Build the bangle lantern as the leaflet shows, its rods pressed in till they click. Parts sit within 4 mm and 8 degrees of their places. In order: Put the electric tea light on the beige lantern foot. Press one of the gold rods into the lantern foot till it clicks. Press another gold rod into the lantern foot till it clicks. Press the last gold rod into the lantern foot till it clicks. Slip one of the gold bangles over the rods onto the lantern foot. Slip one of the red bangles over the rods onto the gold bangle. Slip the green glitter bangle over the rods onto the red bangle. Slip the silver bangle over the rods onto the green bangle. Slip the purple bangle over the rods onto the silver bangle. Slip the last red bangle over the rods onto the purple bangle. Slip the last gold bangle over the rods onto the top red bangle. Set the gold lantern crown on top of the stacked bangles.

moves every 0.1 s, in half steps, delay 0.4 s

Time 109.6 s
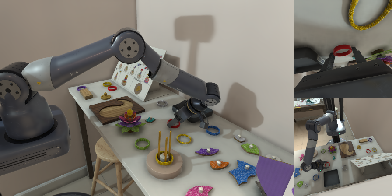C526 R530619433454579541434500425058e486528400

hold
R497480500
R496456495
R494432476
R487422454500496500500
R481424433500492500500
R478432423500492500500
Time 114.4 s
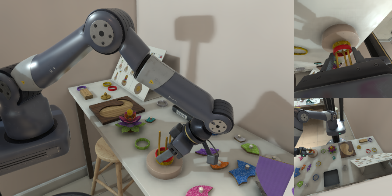C526 R514609372446579531450500413058e478514370

hold
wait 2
R500486500
R498464501
R495436504499500498500
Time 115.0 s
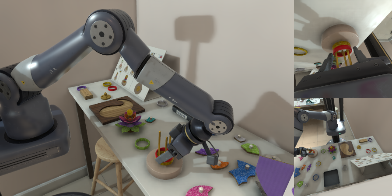C526 R514609371446579531450500413073e478514370

R491412512498500497500
R479416529497500492504
R462440555494500489500
R449482572492500486500
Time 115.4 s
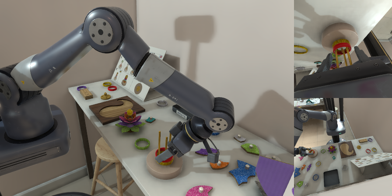C526 R514604372446579531450500413073e476510371

R446524577491500485500
R449556572491500485500
R455572563492500486500
R464570551494500489500
